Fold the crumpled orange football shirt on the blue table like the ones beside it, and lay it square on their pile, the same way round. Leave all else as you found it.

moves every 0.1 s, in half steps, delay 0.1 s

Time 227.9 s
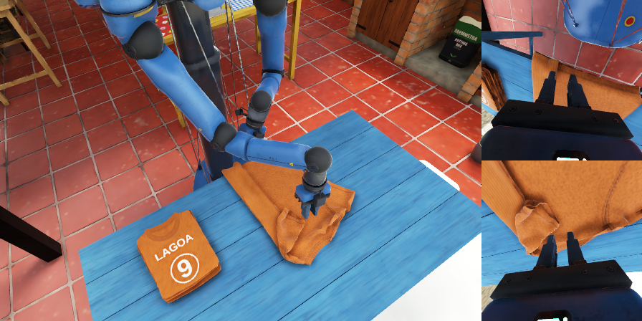C552 R542708354500598480591508540023e474665405 L490712424471592474580538546026e522682514

R503492505500482500500 L531502513507498488500
R503494505500482500503 L532500512505498489503
R505494507500482500500 L533500513504500488500
R506494508500482500505 L535502515504500488500
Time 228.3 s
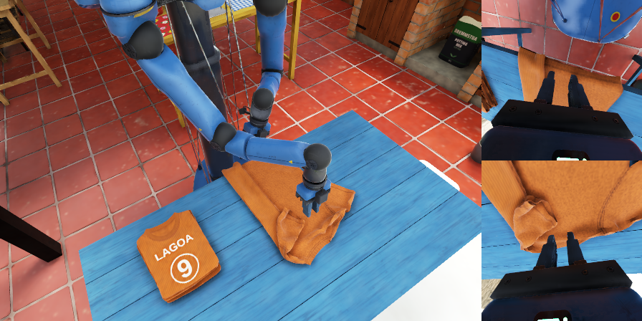C552 R543706355503598480585508552023e473666405 L496713427480595478583529548029e521681515

R506494508500482500500 L537502516505498487500
R505494507500482500500 L539502515507498488503
R505494507500482500500 L539502515505498489500
R505496507500482500500 L542502515504498488500
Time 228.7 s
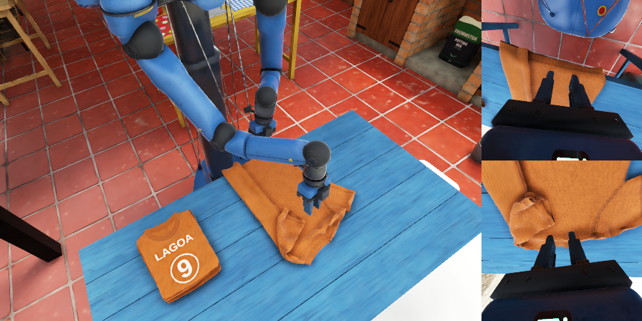C552 R544705357505598481577508564028e473666406 L505713430489598481585519550032e519681517

R504496509499482498500 L543502517505500487500
R504496509499484498503 L545502516505500487500
R504498509500484500500 L546504517504498488500
R504498509500482500504 L548504518504498488504
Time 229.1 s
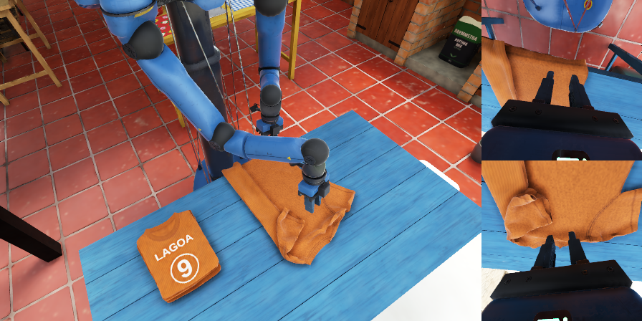C552 R545704359509598481568508573028e472667407 L514714434498599484586510551032e517680519

R504498509500482500500 L548504518507500488500
R504498509500484500500 L547502516505500489500
R503500505500490500500 L528502510503498493500
L509500503
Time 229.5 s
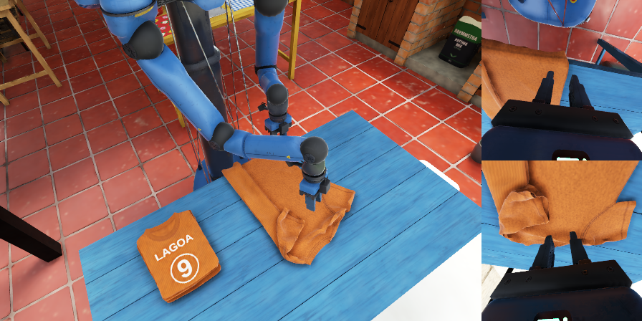C552 R546703361511598483557508582032e472668407 L525715437506599488586501551034e513680521

hold
hold
hold
hold
R485498503497486502500
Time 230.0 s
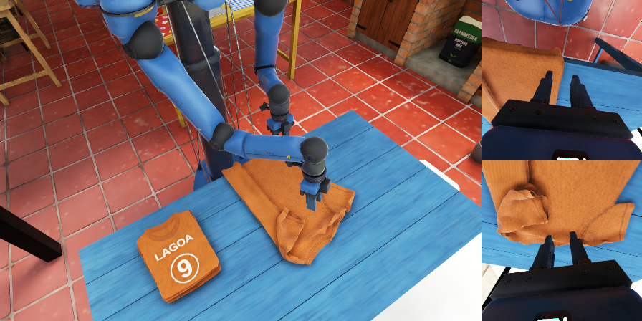C552 R546704361511598483556508582032e472668407 L526715438507599489585500552036e513680521

R472498505496472505500
R466500504495470506500
R468500503495470506500
R471500503495470506500
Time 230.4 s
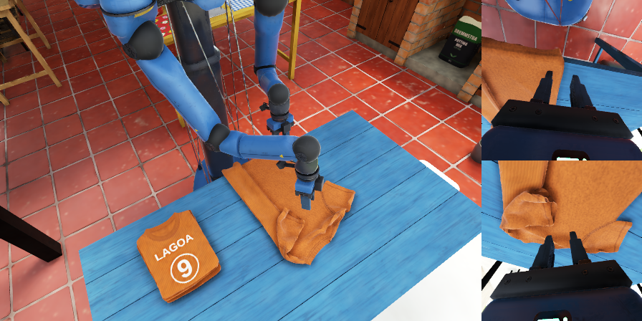C552 R540704362511598482539513591032e468670409 L526715438507599489585500552036e513680520

R472500505495470506500
R473500504496470505500
R475500503496468505500
R475500503495468506500
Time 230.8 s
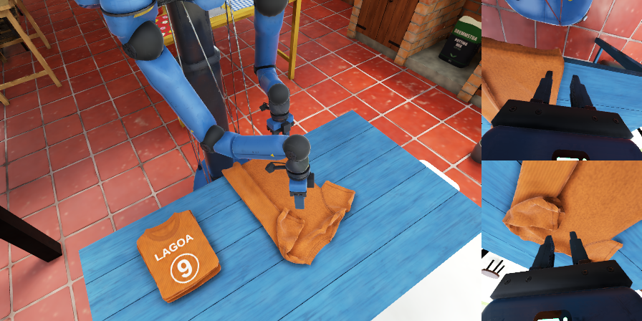C552 R534703362512597481516517597032e463674411 L526715438507599488585500552036e513680520

R475502503495470506500
R479500502495470506500
R481500501495470506500
R481500501496470505500
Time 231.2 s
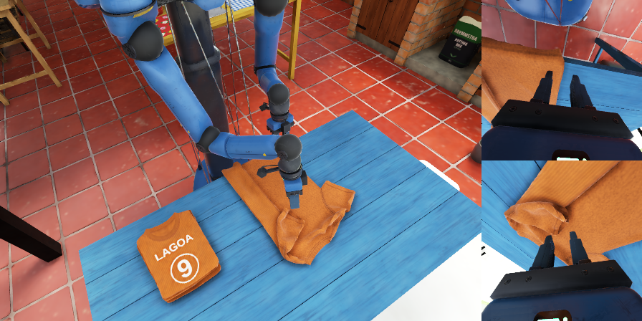C552 R529704363512597479491522597032e459676413 L526715438507599489585500552036e513680520

R482502502496470505500
R484502501495470506500
R486502500495470506500
R487500499495470506500
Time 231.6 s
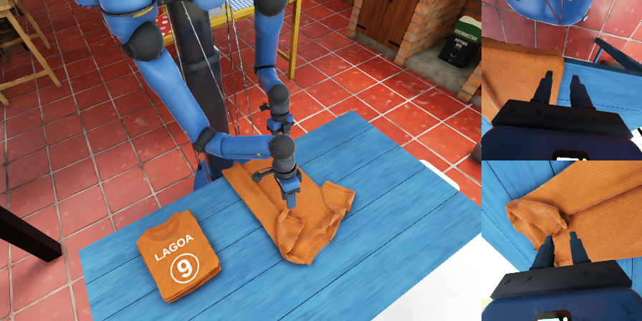C552 R525704363513597479468524592032e455678414 L526715438507599489585500552036e513680521

R490500500495470506500
R492502498496470505500
R493502500496470505500
R493502500495470506500
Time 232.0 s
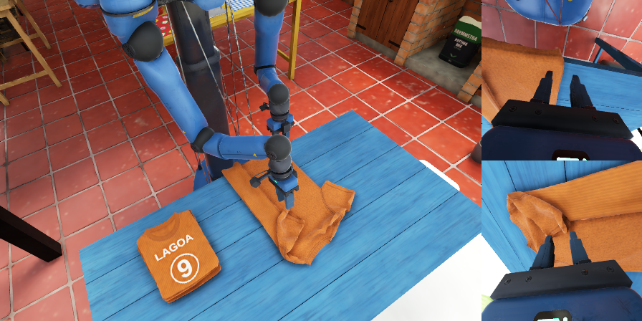C552 R523704363514597479447525581032e453679415 L526715438507599489585500552036e513680521

R494502499495472506500
R497504499501482504500
R497510499505494504500
R497518499506500505500
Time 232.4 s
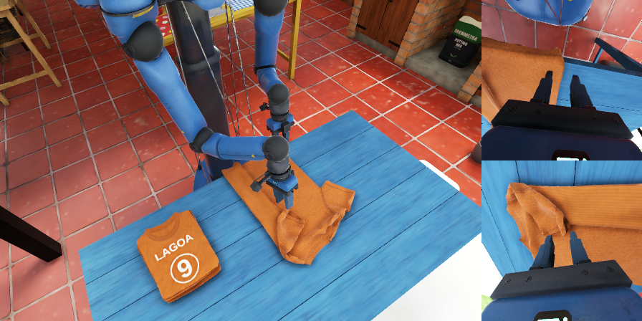C552 R522705363514597480433524570032e452679415 L526715438507599488585500552036e513680521

R497522499508500504500
R499526498508500504500
R499530498506500505500
R499532498505500504500
